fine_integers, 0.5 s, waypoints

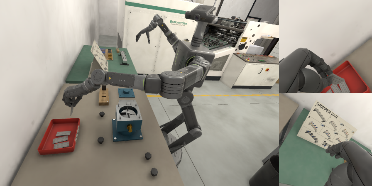R 332 -385 366, 0 0 -100, 100 0 0, 96, tips 15 -12 123, 21 106 124, 4 106 125, -13 107 122, -28 104 102. L 663 421 189, 22 3 -97, -96 -14 -23, 0, tips 15 -40 125, 24 -54 126, 7 -55 126, -10 -43 56, -22 -42 51. Base. Camera 373 945 641, -5 -84 -54, -99 -2 13
33224,-38468,36552,22215,22210,-28,9600,1496,-1205,12306,2111,10565,12424,395,10632,12532,-1254,10668,12163,-2815,10435,10223,66340,42053,18909,-22347,19407,-2220,0,1511,-3990,12488,2407,-5423,12586,653,-5509,12550,-993,-4344,5563,-2186,-4185,5078,0,0,0

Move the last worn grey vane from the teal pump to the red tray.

33330,-38565,36480,22229,22227,-35,9600,1492,-1201,12307,2112,10562,12425,393,10631,12533,-1256,10666,12164,-2816,10434,10224,72170,42687,12078,-23651,15401,-2828,0,1636,-5039,12115,2262,-4915,12386,593,-5104,12353,-1005,-4370,5548,-2148,-4185,5074,-4,-6,0
